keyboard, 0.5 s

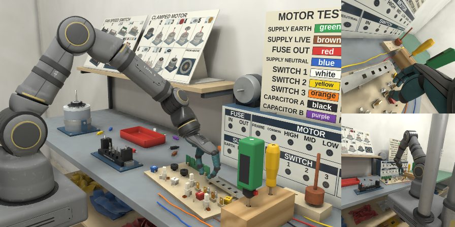R 99 369 845, 0 100 0, 75 0 -66, 18, tips 12 24 104, 20 55 105, 5 55 105. Base. Camera 442, 0 23 97, 100 0 0

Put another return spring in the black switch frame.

> d10 f7 s10 e1
